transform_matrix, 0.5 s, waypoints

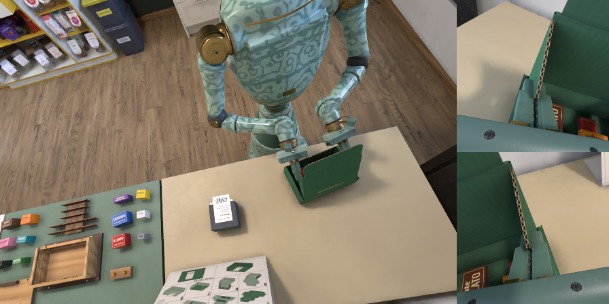R 473 -111 149, 89 -9 -45, -12 -99 -3, 2. L 472 106 150, 89 7 -45, 10 -99 4, 2. Base. Camera 691 -310 1061, -43 -3 -90, 33 93 -19
right matrix: 0.443 -0.117 0.889 0.473 -0.083 -0.993 -0.089 -0.111 0.893 -0.035 -0.449 0.149; gripper: 0.002
left matrix: 0.448 0.097 0.889 0.472 0.077 -0.995 0.070 0.106 0.891 0.037 -0.453 0.150; gripper: 0.002
base: 0.000 0.000 0.000

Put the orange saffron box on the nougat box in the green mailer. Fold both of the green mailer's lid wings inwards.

right matrix: 0.118 -0.092 0.989 0.452 -0.066 -0.994 -0.085 -0.109 0.991 -0.055 -0.123 0.117; gripper: 0.000
left matrix: 0.129 0.080 0.988 0.452 0.074 -0.995 0.071 0.106 0.989 0.064 -0.134 0.115; gripper: 0.000
